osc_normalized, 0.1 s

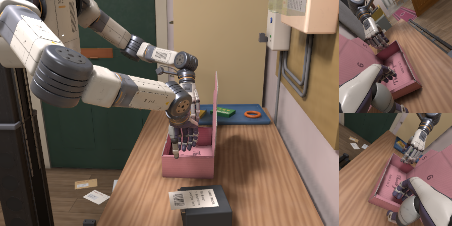R 486 -128 868, -1 -2 -100, 16 99 -2, 38, tips 15 20 124, 21 73 125, 4 73 125, -13 74 121, -27 76 109. L 487 127 870, 0 4 -100, -12 99 4, 81, tips 15 1 125, 21 -95 126, 4 -95 126, -12 -94 123, -29 -96 107. Base. Camera 565 -1086 1331, -10 94 -34, 99 10 -2

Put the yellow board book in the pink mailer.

[0.003, -0.049, 0.030, 0.027, -0.017, -0.112, 0.33, 0.000, 0.029, -0.007, -0.002, -0.016, -0.002, 0.002, -0.014, -0.001, 0.000, 0.000, 0.000, 0.000, 0.000, 0.000, 0.001, 0.086, 0.030, -0.010, -0.003, 0.106, -1.00, 0.000, 0.000, 0.000, 0.000, 0.000, 0.000, 0.000, 0.000, 0.000, 0.001, -0.007, 0.000, -0.002, -0.012, -0.010, 0.000, 0.000, 0.000]
